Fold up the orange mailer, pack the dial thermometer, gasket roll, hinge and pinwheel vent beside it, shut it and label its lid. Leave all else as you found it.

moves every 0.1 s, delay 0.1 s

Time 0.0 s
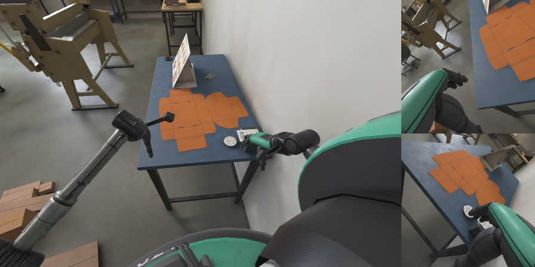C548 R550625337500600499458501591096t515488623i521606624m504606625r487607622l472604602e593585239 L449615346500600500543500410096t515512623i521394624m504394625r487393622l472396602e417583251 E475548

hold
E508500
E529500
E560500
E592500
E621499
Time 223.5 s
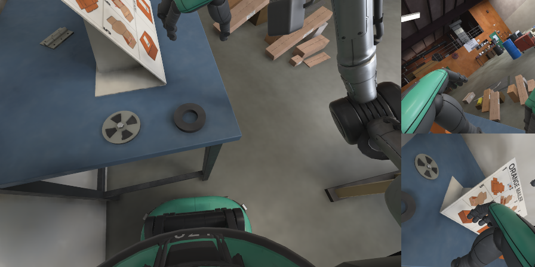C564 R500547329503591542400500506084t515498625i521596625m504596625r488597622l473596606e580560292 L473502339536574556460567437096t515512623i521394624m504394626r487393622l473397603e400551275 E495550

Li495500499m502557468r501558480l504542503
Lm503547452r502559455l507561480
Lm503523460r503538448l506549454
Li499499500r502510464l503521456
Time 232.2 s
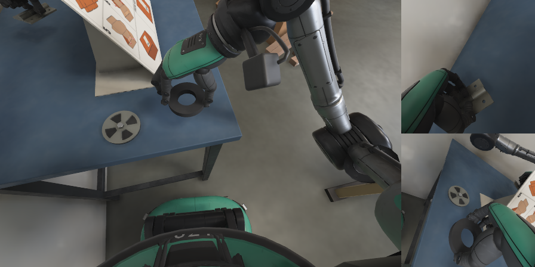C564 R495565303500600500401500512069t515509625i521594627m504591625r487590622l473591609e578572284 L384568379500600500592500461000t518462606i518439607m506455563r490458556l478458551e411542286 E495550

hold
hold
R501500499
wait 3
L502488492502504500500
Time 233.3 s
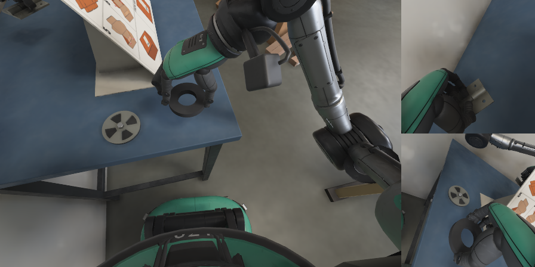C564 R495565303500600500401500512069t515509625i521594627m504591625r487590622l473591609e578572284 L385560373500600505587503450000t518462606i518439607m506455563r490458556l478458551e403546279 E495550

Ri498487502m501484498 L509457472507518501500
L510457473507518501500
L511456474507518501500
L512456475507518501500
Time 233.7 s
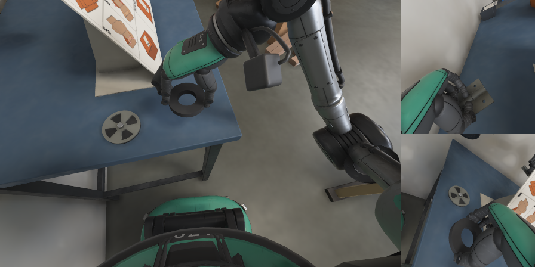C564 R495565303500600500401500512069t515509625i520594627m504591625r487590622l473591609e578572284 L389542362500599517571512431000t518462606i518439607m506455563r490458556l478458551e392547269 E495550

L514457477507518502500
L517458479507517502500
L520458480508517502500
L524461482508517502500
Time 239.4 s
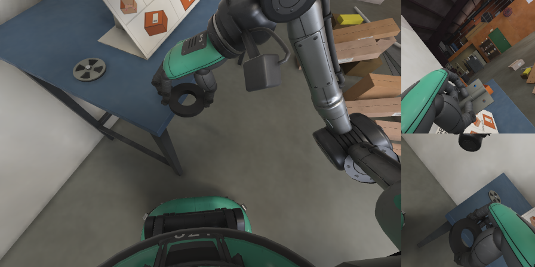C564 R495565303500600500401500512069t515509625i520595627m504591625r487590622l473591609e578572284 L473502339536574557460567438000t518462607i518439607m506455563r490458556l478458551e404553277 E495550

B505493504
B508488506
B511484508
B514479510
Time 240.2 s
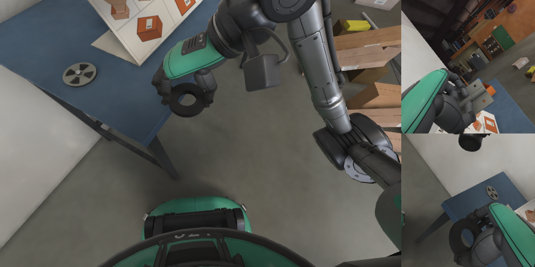C564 R495565303500600500401500512069t515509625i520595627m504591625r487590622l473591609e578573284 L473502339536574557460567438000t518462607i518439607m506455563r490458556l478458551e404553277 E495550

B526461520
B529458522
B531455523
B533452524
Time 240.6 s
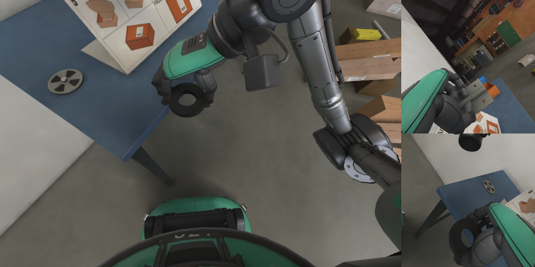C564 R495565303500600500401500512069t515509625i520595627m504591625r487590622l473591609e578573284 L473502339536574557460567438000t518462607i518439607m506455563r490458556l478458551e404553277 E495550

B535449526
B537447527
B538445528
B539444529
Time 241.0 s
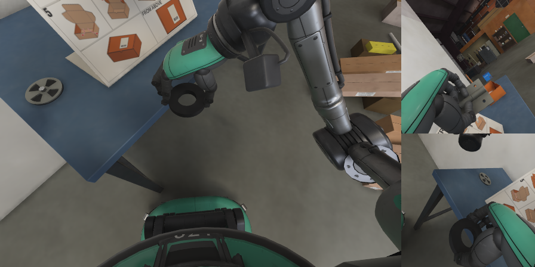C564 R495565303500600500401500512069t515509625i520595627m504591625r487590622l473591609e578573284 L473502339536574557460567438000t518462607i518439607m506455563r490458556l478458551e404553277 E495550

B541442530
B542441530
B542440531
Ri499490502r501495501 B542439531
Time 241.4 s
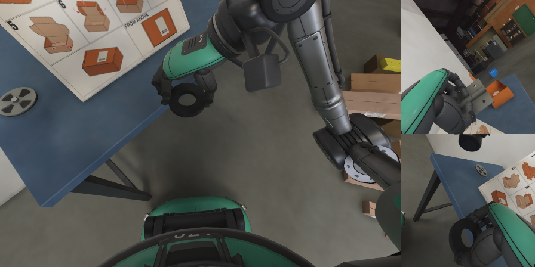C564 R495565303500600500401500512069t515509625i520595627m504591625r487590622l473591609e578573284 L473502339536574557460567438000t518462607i518439607m506455563r490458556l478458551e404553277 E495550

B543439531
B543439531
B542439531
Rr501496500 B542440531
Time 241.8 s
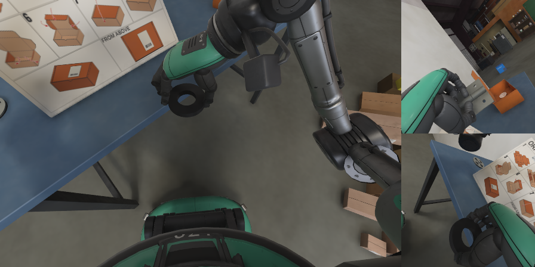C564 R495565303500600500401500512069t515510624i520595627m504592625r487591622l473591609e578573284 L473502339536574557460567438000t518462607i518439607m506455563r490458556l478458551e404553277 E495550

B542441531
B541442530
B539443529
B538445528
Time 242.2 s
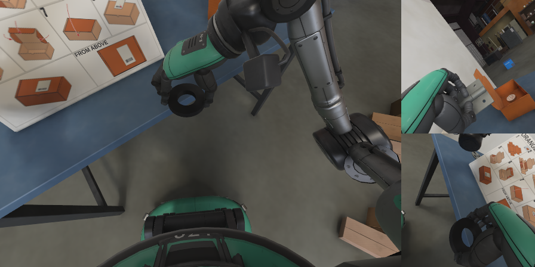C564 R495565303500600500401500512069t515510624i520595627m504592625r487591622l473591609e578572284 L473502339536574557460567438000t518462607i518439607m506455563r490458556l478458551e404553277 E495550

B537447527
B536449526
B534452525
B531454524
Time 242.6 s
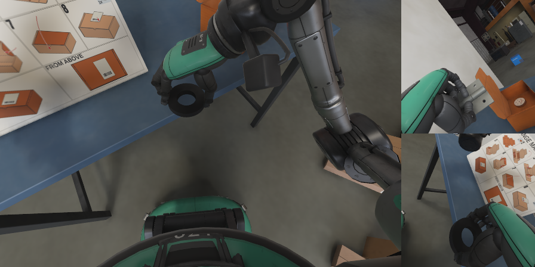C564 R495565303500600500401500512069t515510624i520595627m504592625r487591622l473591609e578572284 L473502339536574557460567438000t518462607i518439607m506455563r490458556l478458551e404553277 E495550

B529457522
B527461520
B525464518
B522467516
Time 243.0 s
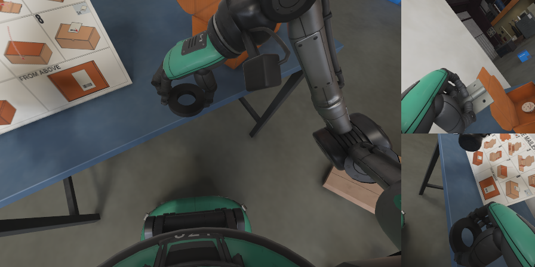C564 R495565303500600500401500512069t515510624i520595627m504592625r487591622l473591609e577572284 L473502339536574557460567438000t518462607i518439607m506455563r490458556l478458551e403553277 E495550

B519471515
B517475513
B514479511
B511483508
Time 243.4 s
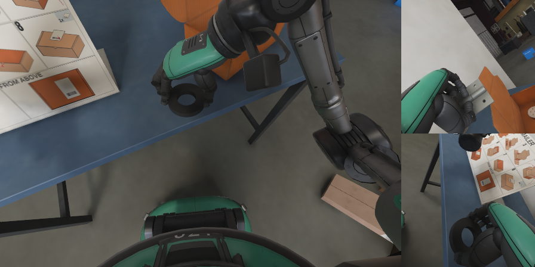C564 R495565303500600500401500512069t515510624i520595627m504592625r487591622l473591609e577572284 L473502339536574557460567438000t518462607i518439607m506455563r490458556l478458551e404553277 E495550

B508488506
B506492504
hold
hold
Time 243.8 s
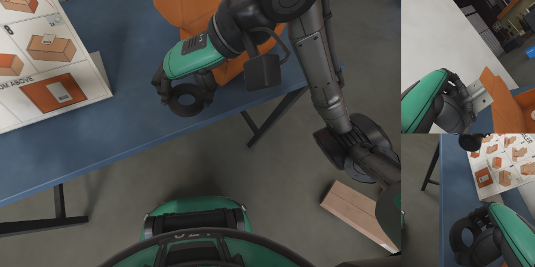C564 R495565303500600500401500512069t515510624i520595627m504592625r487591622l473591609e577572283 L473502339536574557460567438000t518462607i518439607m506455563r490458556l478458551e404553277 E495550

hold
hold
Lt503481486i504516490r500499500
hold
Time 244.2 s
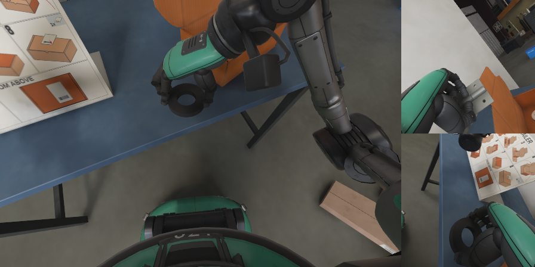C564 R495565303500600500401500512069t515510624i520595627m504592625r487591622l473591609e578573284 L473502339536574557460567438000t518462607i518439607m506455563r490458556l478458551e404553277 E495550

hold
hold
R515495500500502500500 L503501495497497501500
R531490502500505501500e529492493 L507504491493494502500
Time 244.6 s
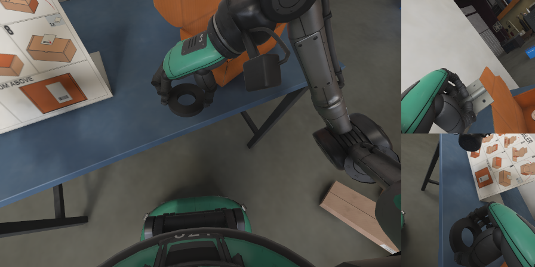C564 R495565303500600500401500512069t515510624i520595627m504592625r487591622l473591609e578572284 L473502339536574556461567437000t518462606i518439607m506455563r490457556l478458551e404553277 E495550

R543486504500507501500e542485488 L513506488490492502500
R550485506500507501500e542486482 L517508487488490503500
R553485509500508501500e538490478 L521510488488488502500
R553486511500508500500e533492477 L524513491488486502500
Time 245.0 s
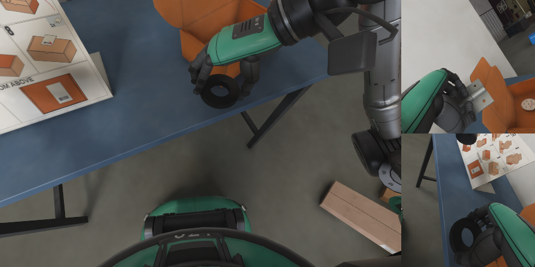C564 R515559305498600501402498522069t515510624i520595627m504592625r487591622l473591609e593568278 L479506334526584548468555423000t518462606i518439607m506455563r490457556l478458551e407548281 E495550

R553486515500508500500e529490477 L528515496489486502500
R552487519500508501500i500490501r500496500e533482475 L530517500490486501500
R550489523500508501500e529482479 L531521505490486501500e528487515
R548490528500508500500 L531523510490486501500e523481513
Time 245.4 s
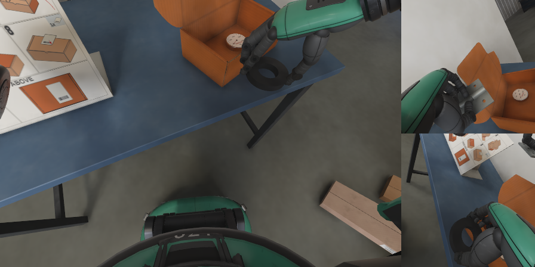C564 R537553312497600501406496534068t515510624i521595627m504592625r487591622l473591609e607563268 L491514333516591538485540410000t518462606i518439607m506455563r490457556l478458551e417541289 E495550

R544492534500507500500 L530526514490486501500e518474510
R539494539500507500500 L528527516490486501500e516471508
R533496544501506500500 L527528518490486501500e519470508
R527497548501506499500 L527529519490486501500e523471507
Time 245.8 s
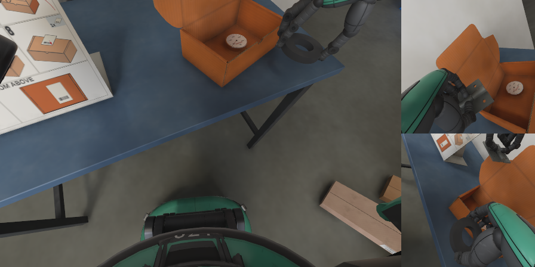C564 R555550328496600501410495544068t515511624i521595627m504593625r487592622l473591609e612558265 L503526339507596526505526404000t518462606i518439607m506455563r490457556l478458551e427531294 E495550

R521497552500505499500 L526530521489487501500e527473505
R516495554500505499500 L525529522489487501500e529474502
R512493553500505498500 L524530522490487500500e534478501
R509491551500505497500 L522528521491488500500e537489500
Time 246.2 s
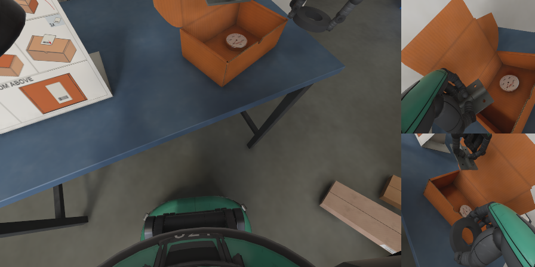C564 R564549350496600501414497551068t515511624i521595627m504593625r487592622l473591609e608553275 L514540348501599511525510404000t518462606i518439607m506455563r490457556l478458551e438519296 E495550

R507489543500504497500 L517523518492490500500e534495499
R504489531500504498500 L513517512494493500500e526495498
R501493516 L507508506497497500500e513496498
hold
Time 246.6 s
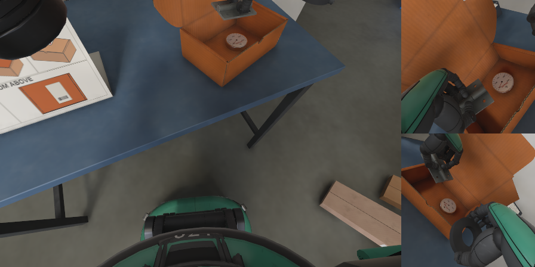C564 R568545366499600499417500556068t515511624i521595627m504593625r487592622l473591609e600544288 L521549354499600500538500407000t518462606i518439607m506455563r490457556l478458551e453515296 E495550

R499498500501500499500 L500498498500500499500
hold
L500499500
hold
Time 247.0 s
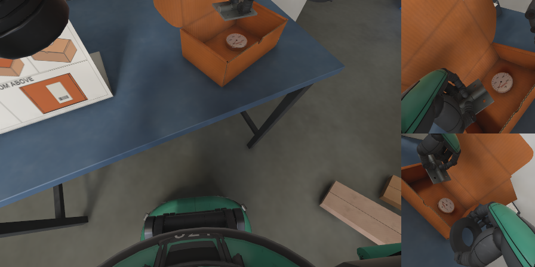C564 R568544367500600500417500556068t515511624i521595627m504593625r487592622l473591609e599543289 L521550354500600500538500407000t518462606i518439607m506455563r490457556l478458551e454515296 E495550

hold
R499499499
L501498499
hold
hold
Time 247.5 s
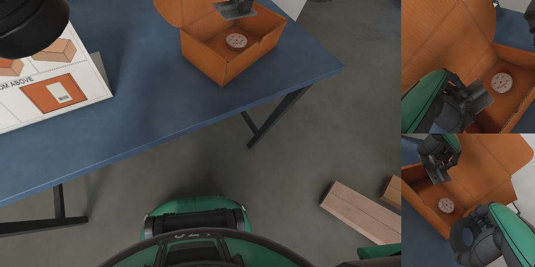C564 R568544367500600500417500556068t515511624i521595627m504593625r487592622l473591609e599543289 L521550354500600500538500407000t518462606i518439607m506455563r490457556l478458551e454515296 E495550

hold
L496510504e496498500
L493523508500501500500e493501501
L492532509e492509502
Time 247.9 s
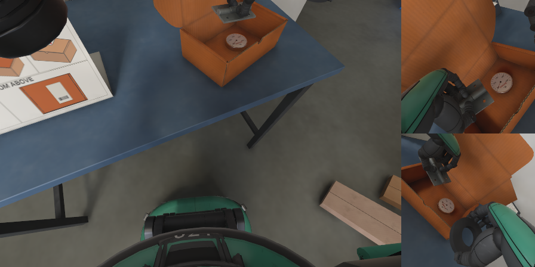C564 R567544367500600500417500556068t515511624i521595627m504593625r487592622l473591609e599543289 L520553356500600500538500407000t518462606i518439607m506455563r490457556l478458551e453514296 E495550

Rt499537492m501481498r501494500 L494537507
L496538504
L499537501
L500535499
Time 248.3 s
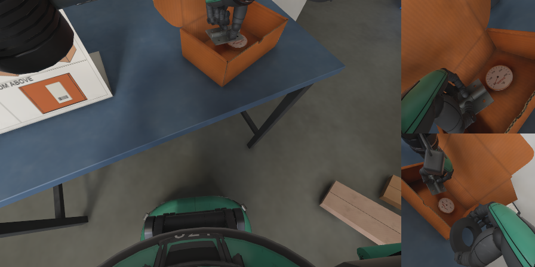C564 R567544367500600500417500556068t515511624i521595627m504593625r487592622l473591609e599543289 L518569358500600500537500407000t518462606i518439607m506455563r490457556l478458551e451520296 E495550

L500533499
L500525500
L499517499
L500511499
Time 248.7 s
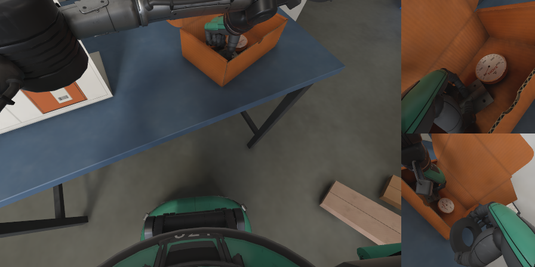C564 R568544367500600500417500556068t515511625i521595627m504593625r487592622l473591609e599543289 L518582358500600500537500407000t518462606i518439607m506455563r490457556l478458551e451528296 E495550

L500510499t502485490i503513493
L500506500t501495497i501505498
Lt500501500i500500499
Lt499502501i498499500
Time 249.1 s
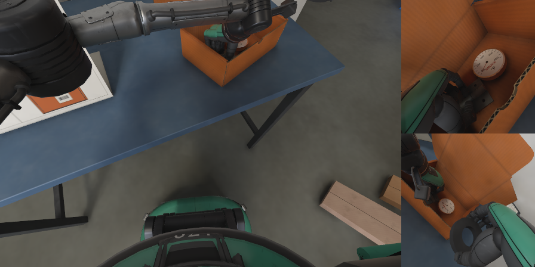C564 R568544367500600500417500556068t515511625i521595627m504593625r487592622l473591609e599543289 L518586358500600500537500407000t519462606i519439608m506455563r490457556l478458551e451530297 E495550

Lt499503500i499498500
Lt500503501i500497501
Lt500509500i499493500m500500502r500501501l500501501
Lt500510501i499490501m500501506r500501502
Lt499512501i498490500m500502507r500502506l501502505
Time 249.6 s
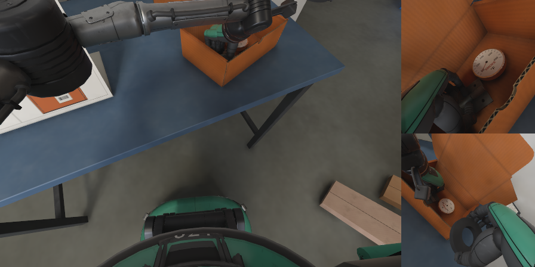C564 R568544367500600500417500556068t515511625i521595627m504593625r487592622l473591609e599543289 L518586358500600500537500407005t518466606i518436607m506455563r490457556l478458551e451530297 E495550

Lt499510501i499493501m500501507r500501504l501501503
Rt501537492 Lt499507500m500500506r500501507l501502506
Lt500502500r500501505l500501505
Lt501492498i501506499m500500501r500501503l500501503
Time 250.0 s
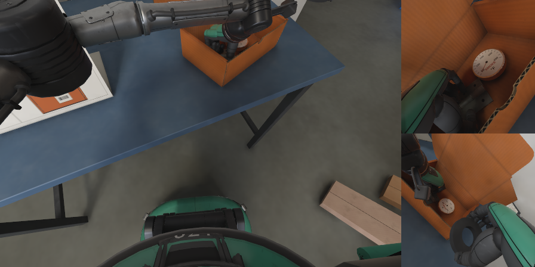C564 R568544367500600500417500556068t515511625i521595627m504593625r487592622l473591609e599543289 L518585358500600500537500407021t517478606i517427607m506457572r490459562l479460555e451530297 E495550

Lt501484496i502513496m500500497r500500498l500499499
L500498499t502478492i504519492l501499497
L500484499t501484494i502514494m500500497r500500497
L500468500t499510504i498492505m500500504r500500502l500501502
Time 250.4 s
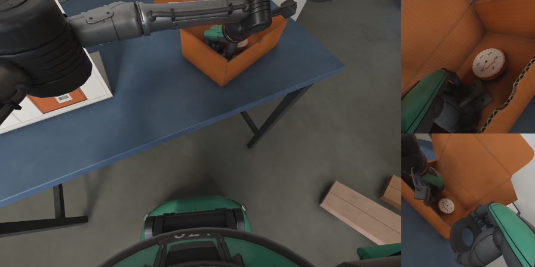C564 R568544367500600500417500556068t515511625i521595627m504593625r487592622l473591609e599543289 L518586358500600500537500407002t518465603i519439603m506457571r490460563l479460557e451530296 E495550

L500455500t498516505i497488506m500501503r500500502l500501503
L501448499t499514505i498489505m500500502r500500503e499474499
L504445495m500499501r500500502e504470499
L508448491l500500501e507466496
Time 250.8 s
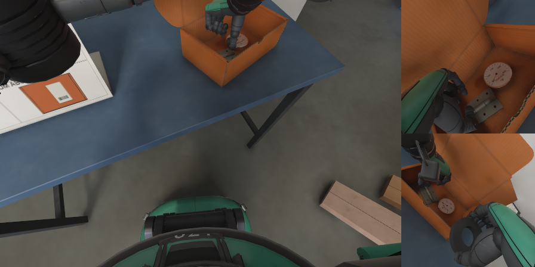C564 R568544367500600500417500556068t515511625i521595627m504593625r487592622l473591609e599543289 L518568358500600500537500407013t517473605i517433607m506457573r490460565l479461559e451522297 E495550

L510459490e508472495
L509469490e507477495
L505485494e504488497
hold
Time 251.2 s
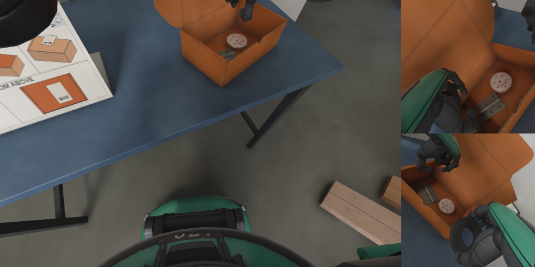C564 R568544367500600500417500556068t515511625i521595627m504593625r487592622l473591609e599543289 L522550354500600500537500407015t517474606i517432607m507456574r490460566l479461560e454510295 E495550

L500500500
hold
hold
hold
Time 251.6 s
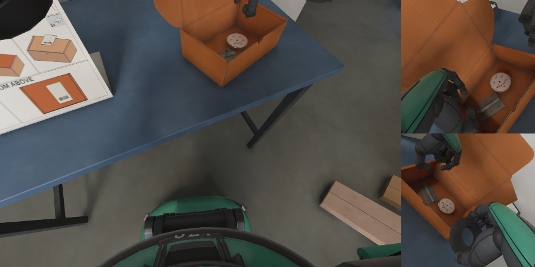C564 R567544367500600500417500556068t515511625i521595627m504593625r487592622l473591609e599543289 L523549354500600500537500407015t517474606i517432607m507456574r490460566l478461560e454509295 E495550

L491501489500505500500
L483503477500510500500
L475504468500514500500
R497499500 L470504463499517500500
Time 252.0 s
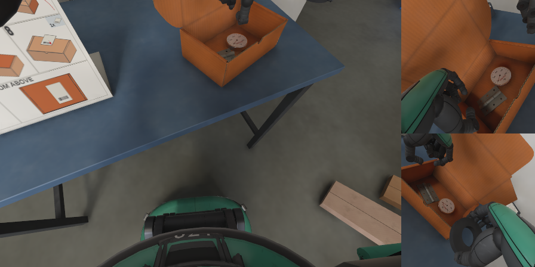C564 R567544367500600500417500556068t515511625i521595627m504593625r487592622l473591609e599543289 L518550347500600500528500404015t517474606i517432607m507456574r490460566l479461560e446509295 E495550

R488501500 L468504463499518500500e445503492
R476504501 L467505465499518500500e445502487
R465507502 L466505467499518500500
R458508503 L465505469499518500500
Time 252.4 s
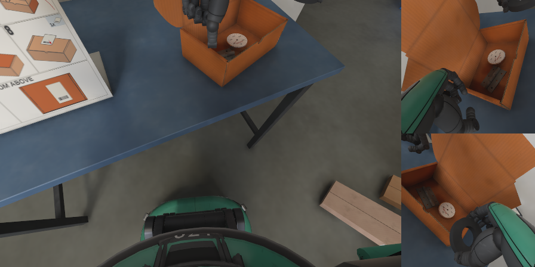C564 R560546367500600500417500556068t515511625i521595627m504593625r487592622l473591609e597544290 L504552332500600501502501400015t517474606i517432607m507456574r490460566l479461560e423511292 E495550

R456508502500501500500 L464505472499518500500
R458507502 L463504475500518500500
R467505502t501537491i498490501r502494500 L463503479500519500500
R477503501 L462502483500518500500e456507459
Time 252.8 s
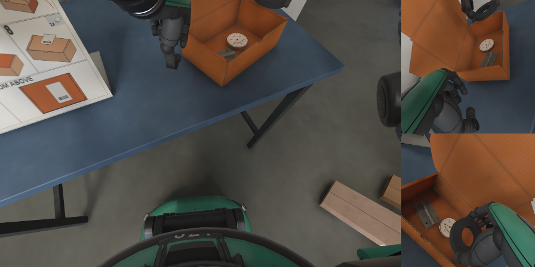C564 R542549369500600500417500556068t515511625i521595627m504593625r487592622l473591609e590547293 L489554321500600501475501403015t517474606i517432607m507456574r490460566l479461560e401515281 E495550

R489502500 L462501488499517500500
L463499493499517500500
L470497499499514501500
L478495503499509501500
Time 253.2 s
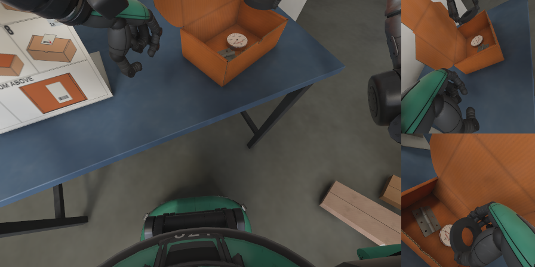C564 R538550369500600500417500556068t515511625i520595627m504593625r488592622l473591609e588548295 L473554317501600501451501413015t517474606i517432607m507456574r490460566l479461560e384519263 E495550

L488497504499505500500
hold
hold
L501499499
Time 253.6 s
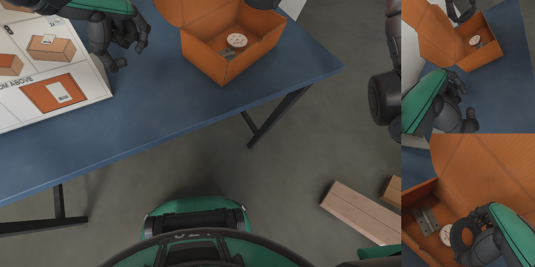C564 R538550369500600500417500556068t515511625i520595627m504593625r488592622l473591609e588548295 L468553318500600500446500416015t517474606i517432607m507456574r490460566l479461560e381520258 E495550

R499501500
R495511504
R491522509
R489532510
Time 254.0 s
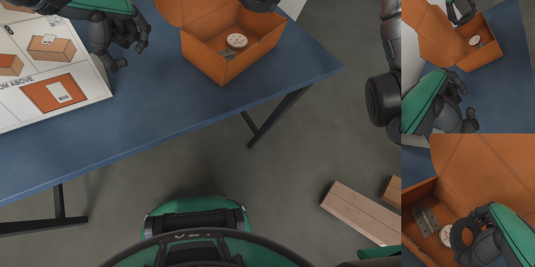C564 R537553370500600500418500557068t515511625i520595627m504593625r488592622l473591609e587549295 L468553317500600500446500416015t517474606i517432607m507456574r490460566l478461560e381520258 E495550

R490538509
R494539506
R497536502i500490502r500494501
R499527500
